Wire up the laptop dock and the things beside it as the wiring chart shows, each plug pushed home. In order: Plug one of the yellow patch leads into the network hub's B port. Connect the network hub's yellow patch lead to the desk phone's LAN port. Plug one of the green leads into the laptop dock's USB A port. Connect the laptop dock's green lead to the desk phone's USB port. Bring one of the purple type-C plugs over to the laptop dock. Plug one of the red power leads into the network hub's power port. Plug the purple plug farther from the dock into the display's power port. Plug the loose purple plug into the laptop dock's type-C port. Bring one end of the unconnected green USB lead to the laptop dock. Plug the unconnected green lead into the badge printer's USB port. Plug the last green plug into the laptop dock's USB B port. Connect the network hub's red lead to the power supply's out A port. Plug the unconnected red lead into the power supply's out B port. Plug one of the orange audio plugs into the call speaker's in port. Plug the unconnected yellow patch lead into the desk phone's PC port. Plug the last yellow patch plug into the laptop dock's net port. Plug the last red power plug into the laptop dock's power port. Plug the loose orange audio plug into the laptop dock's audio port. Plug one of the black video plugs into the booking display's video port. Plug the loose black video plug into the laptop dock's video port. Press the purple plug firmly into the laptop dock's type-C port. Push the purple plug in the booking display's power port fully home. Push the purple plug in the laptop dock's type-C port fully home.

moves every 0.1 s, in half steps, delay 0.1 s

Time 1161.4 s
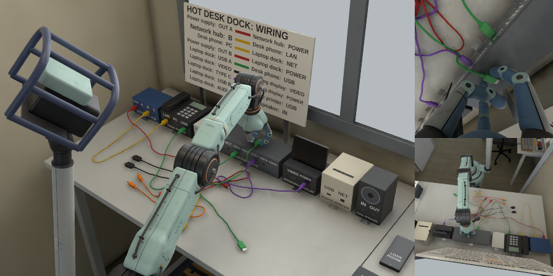C535 R524770619507599511551486585031t500528602i518511647m482510647e477726538

R503502501
hold
hold
hold
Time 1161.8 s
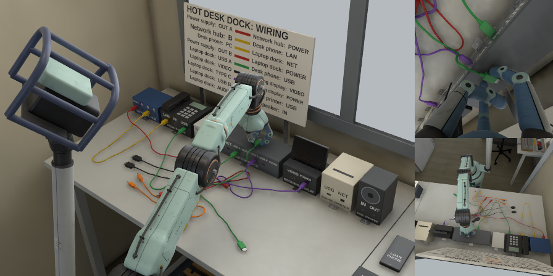C535 R524770619507599511551487585031t500528602i518511647m482510647e477728539

hold
Ri492495500m508496500
hold
Ri493496500
Ri490494498m509496498
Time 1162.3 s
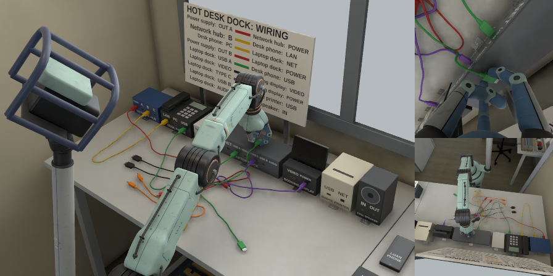C535 R524770619507599511551486585025t500528602i515508648m485508647e477728539

R500502500i486493496m513495497
R500502500500500500500i483492494m517494495
R500504500i480492491m520495492
Ri479494488m523496488
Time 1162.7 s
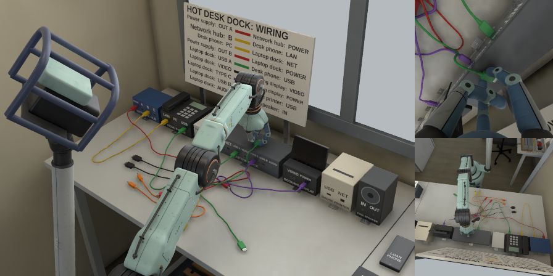C535 R524770619507599512551486585022t500528602i513505649m486505649e477727539

Ri480498489m522500488
Ri480502490m522503489
hold
hold
